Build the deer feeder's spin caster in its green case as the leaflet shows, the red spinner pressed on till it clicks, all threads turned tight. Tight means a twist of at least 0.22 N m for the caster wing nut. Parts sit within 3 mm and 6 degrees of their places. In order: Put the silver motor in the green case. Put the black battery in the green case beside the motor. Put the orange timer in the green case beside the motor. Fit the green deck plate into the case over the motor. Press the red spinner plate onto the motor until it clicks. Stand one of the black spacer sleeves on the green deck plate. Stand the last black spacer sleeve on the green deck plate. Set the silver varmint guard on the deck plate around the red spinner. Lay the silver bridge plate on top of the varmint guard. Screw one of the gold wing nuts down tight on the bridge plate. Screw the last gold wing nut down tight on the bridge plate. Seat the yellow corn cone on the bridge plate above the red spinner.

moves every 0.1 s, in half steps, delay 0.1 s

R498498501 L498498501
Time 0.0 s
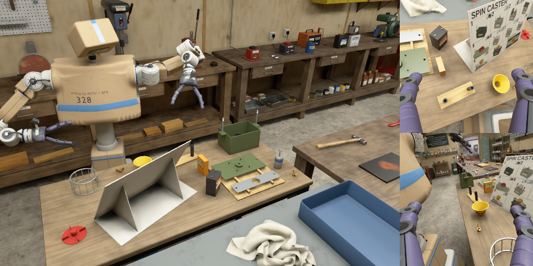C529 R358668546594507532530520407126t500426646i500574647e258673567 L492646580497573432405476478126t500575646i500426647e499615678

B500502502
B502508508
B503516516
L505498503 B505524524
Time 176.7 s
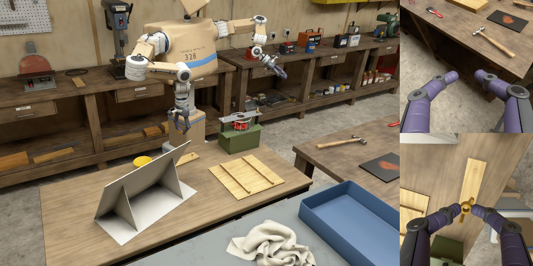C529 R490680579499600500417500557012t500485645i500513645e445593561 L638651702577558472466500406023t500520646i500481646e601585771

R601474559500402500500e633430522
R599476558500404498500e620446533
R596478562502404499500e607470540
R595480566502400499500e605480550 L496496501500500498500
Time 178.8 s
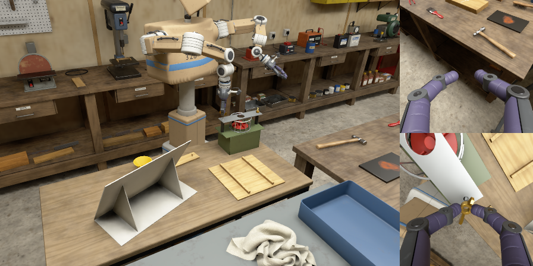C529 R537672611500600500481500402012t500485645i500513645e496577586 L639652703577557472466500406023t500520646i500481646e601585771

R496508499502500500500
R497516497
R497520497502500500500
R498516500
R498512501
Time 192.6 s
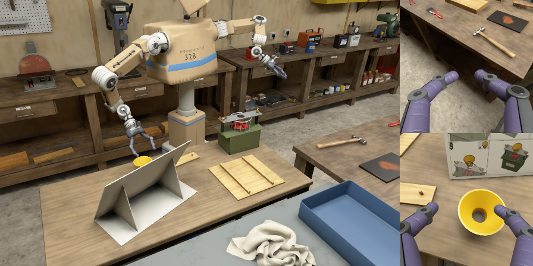C529 R435708569549562439421502439081t500451646i500549647e395620587 L638651702577557472466500406023t500520646i500481646e601585770

R456532520489530495500e469554581
R474524512490522498500e480540561
R488512507e492522533
R497504503498504500500
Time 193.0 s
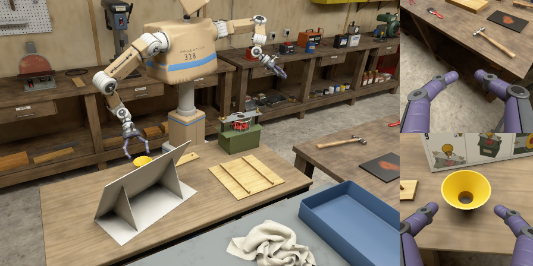C529 R428713572540557429413500451081t500451646i500549647e390628599 L638651703577557473466500406023t500520646i500481646e601585770

hold
hold
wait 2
R501498502
R503498503
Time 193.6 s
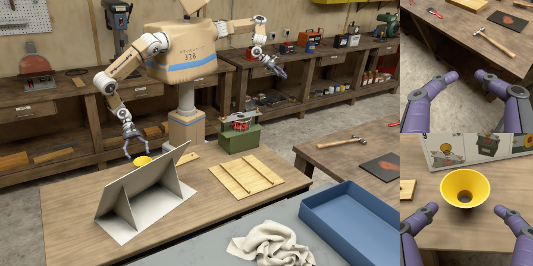C529 R428713572540557428413500452081t500451646i500549647e390628599 L638651702577557473466501406023t500520646i500481646e601585770

hold
hold
hold
R505510487
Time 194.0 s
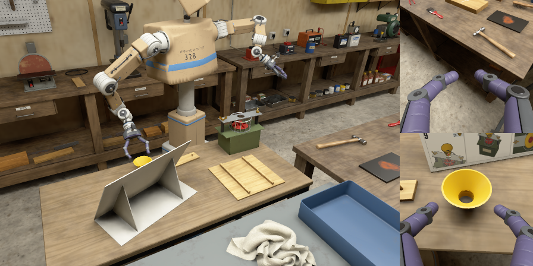C529 R429713572540557428413500452081t500451646i500549647e390629599 L638651702577557473466500406023t500520646i500481646e601585770

R514522470e503506503
R521532458e504510507
R521536458e503514511
R519532466e506516510
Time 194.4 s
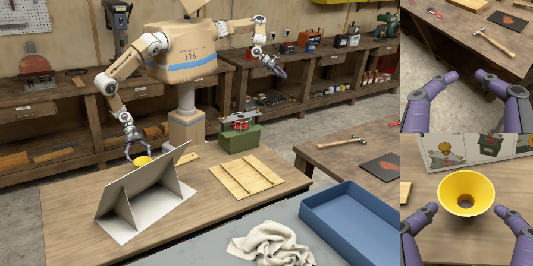C529 R432718565540557428413500451081t500451646i500549647e391631601 L638651702577557473466500406023t500520646i500481646e601585770

R513524474
R507512487
hold
hold
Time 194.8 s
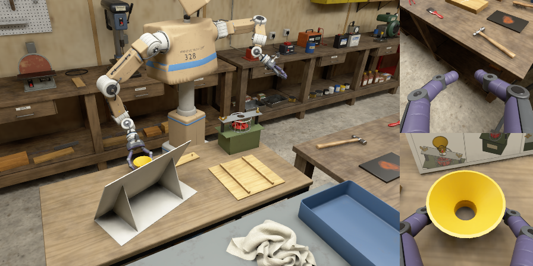C529 R435723561540557428413500451081t500451646i500549647e393633601 L638651702577557473466500406023t500520646i500481646e601585770

R498498501500500502500
hold
hold
R502496500t500507500i500494500
Rt500513500i500488500
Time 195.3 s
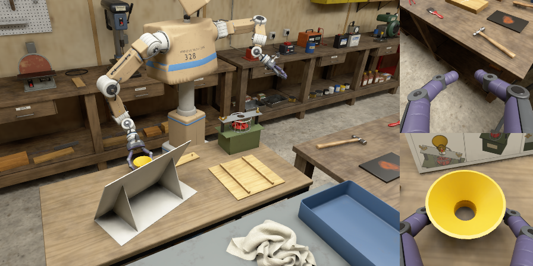C529 R435723561540557428413500451081t500451646i500548647e393633601 L638651702577557473466500406023t500520646i500481646e601585770

Ri500488500
R500498502t500511500i500488500
Rt500510500i500488500
Rt500504499i500493499
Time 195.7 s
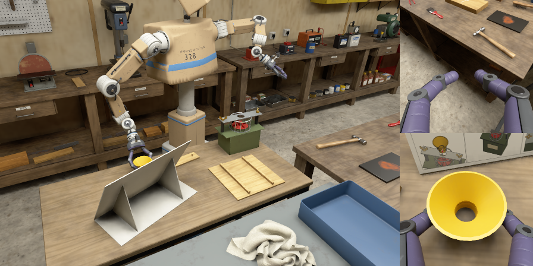C529 R435723561540557428413500451052t500466646i500534647e393633601 L638651702577557473466501406023t500520646i500481646e601585770

Rt500510498i500485497
Rt500516495i500476493
Rt500517496i500476493
Rt500518495i500474492
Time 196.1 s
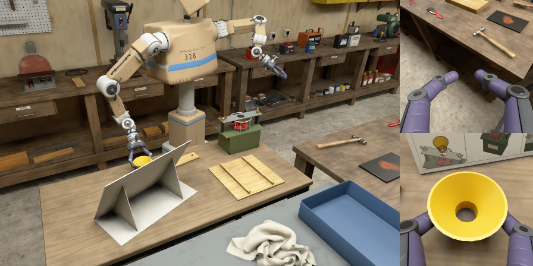C529 R435723561540557428413500451046t500469646i500532646e393633601 L638651702577557473466500406023t500520646i500481646e601585770

hold
Rt500517496
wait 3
R498496501
R500482502500498500500
R506468501500492500500
R534460503500480498500
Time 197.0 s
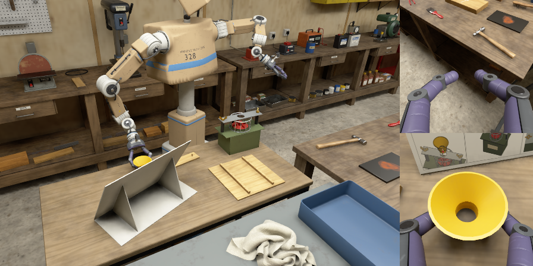C529 R436720561541557429414499450046t500470646i500532646e392630600 L638651702577557473466501406023t500520646i500481646e601585770

R565458504500470498500
R589454508500466498500
R595452514498468500500
R597452515498472500500
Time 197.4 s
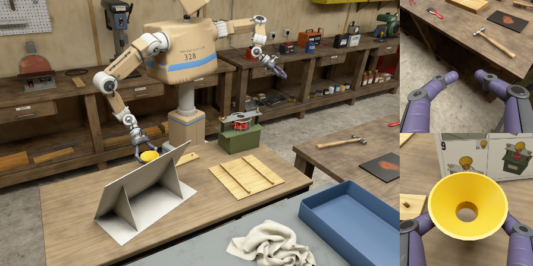C529 R449713562554557438424500435046t500470646i500532646e392624592 L638651702577557473466501406023t500520646i500481646e601585770

R599450517500474498500
R601450518500474498500
R598452519500474498500
R600452520500474498500
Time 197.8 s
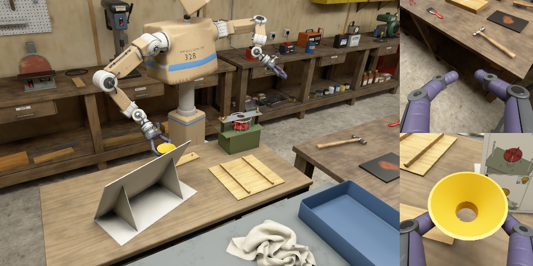C529 R473702566565557450439500421046t500470646i500532646e395621587 L638651702577557473466501406023t500520646i500481646e601585770

R597454523500474498500
R597452525500474500500
R599452525500474500500
R598452527500474500500
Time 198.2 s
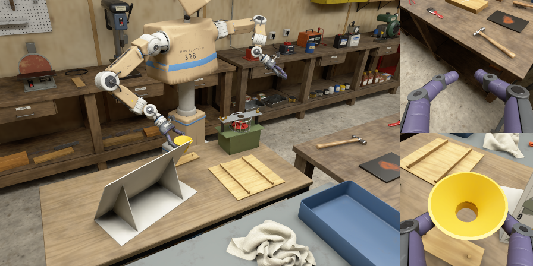C529 R491694570572557460452500413046t500470646i500532646e399621583 L638651702577557473466501406023t500520646i500481646e601585770

R598454529500474498500e538508475
R597454533500474498500
R592456534502476500500
R592454536502474500500
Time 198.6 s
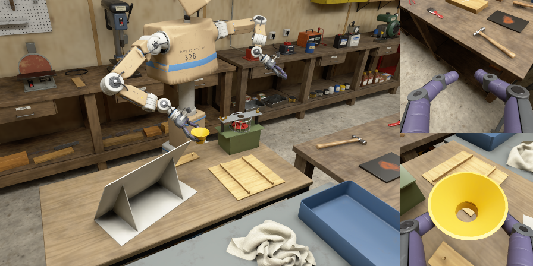C529 R511686577578557473468500405046t500470646i500532646e407624579 L638651702577557473466500406023t500520646i500481646e601585770

R593454540500474500500
R592456544500474500500
R593458549502472500500
R588460550502470500500
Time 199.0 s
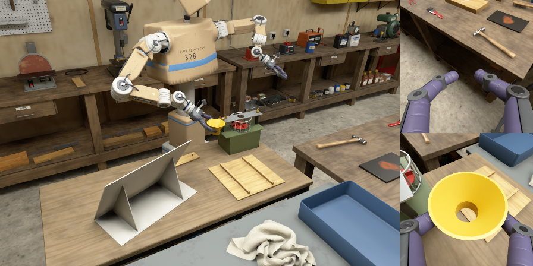C529 R531677585581557488485500401046t500470646i500532646e422628575 L638651702577557473466500406023t500520646i500481646e601585770

R585462557500470500500e593506483
R583464563500470500500e597502486
R577468569500468500500
R571472578500466500500
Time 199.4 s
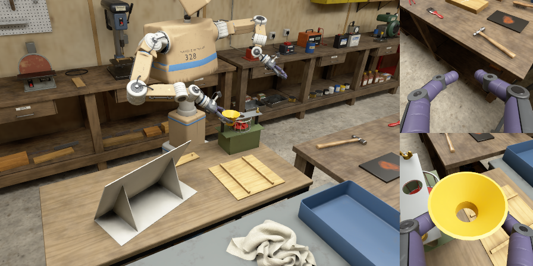C529 R551669599582557507509500400046t500470646i500532646e440629572 L639652702577557473466500406023t500520646i500481646e601585770

R563480586500464500500
R545494590500464502500
R527504587500464502500
R511518569500468500500
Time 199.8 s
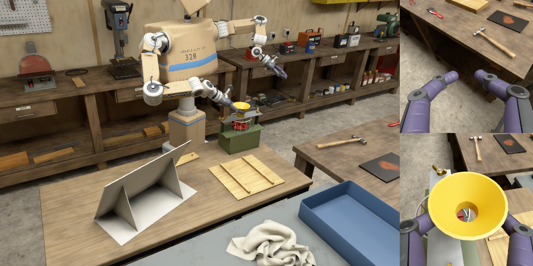C529 R561668615578558525531500405046t500470646i500532646e457630575 L639652703577557473466500406023t500520646i500481646e601585770

R498524541500476500500e521502507
R494518517500486500500
R495504505
hold
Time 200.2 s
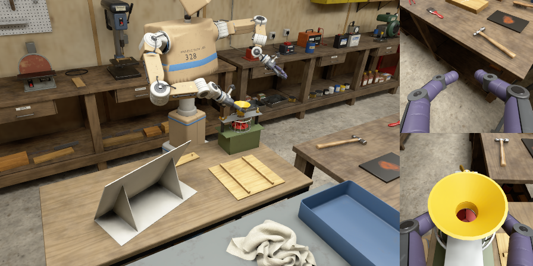C529 R562672623573558536544500410046t500470646i500532646e459631576 L639652703577557472466500406023t500520646i500481646e601585770

hold
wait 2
R496496499
R494496499
hold
